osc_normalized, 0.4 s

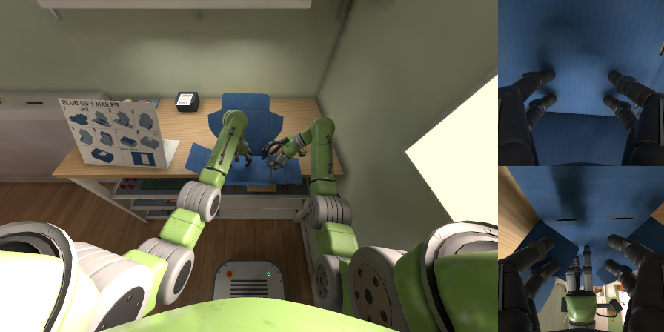R 574 -98 922, 4 67 -75, -100 6 0, 63, tips 18 -40 146, 18 40 146, -18 40 147, -18 -38 146. L 584 50 878, 1 -1 -100, -2 100 -1, 64, tips 18 41 146, 18 -39 147, -18 -41 147, -18 39 146. Base. Head 0 55. Camera 103 0 1534, 57 0 -82, 0 -100 0

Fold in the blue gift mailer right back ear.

[0.138, 0.217, -0.056, 0.000, 0.000, 0.000, -0.01, 0.000, 0.000, 0.000, 0.000, 0.000, 0.000, 0.000, 0.000, 0.000, 0.000, -0.001, 0.006, 0.000, 0.000, 0.000, 0.000, 0.000, 0.000, -0.22, 0.000, 0.000, 0.000, 0.000, -0.006, 0.000, 0.000, 0.006, 0.000, 0.000, 0.007, 0.001, 0.000, 0.000, 0.000, 0.000, 0.000]
